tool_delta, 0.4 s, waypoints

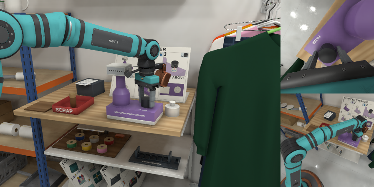R 24 363 1021, 0 100 0, -59 0 80, 62. Camera 443, 0 30 95, 100 1 0

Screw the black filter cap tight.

R500500501500500409500
